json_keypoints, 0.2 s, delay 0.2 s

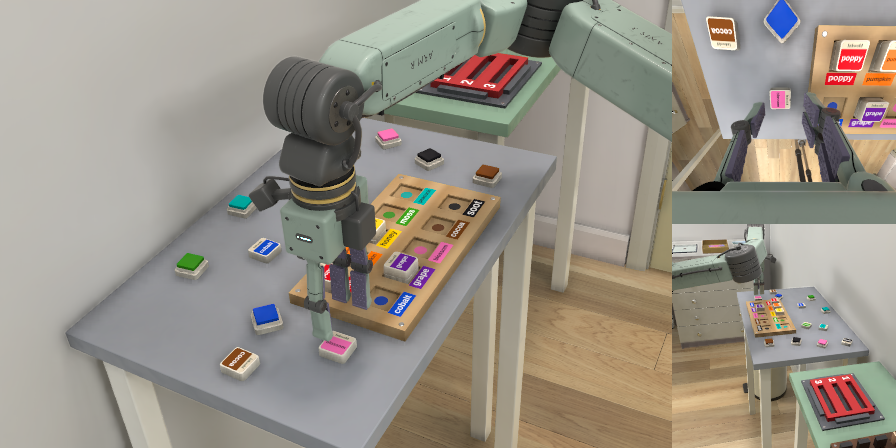R 681 37 60, 0 -1 -100, -36 -93 1, 49. Camera 540 672 624, 17 -80 -57, -99 -15 -8
{"arm": {"points": [681.4, 37.9, 180.1, 693.8, 69.4, 59.9, 668.7, 5.1, 60.2]}}

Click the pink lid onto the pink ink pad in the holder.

{"arm": {"points": [683.9, 41.3, 178.1, 695.9, 73.9, 58.1, 671.3, 9.4, 58.0]}}
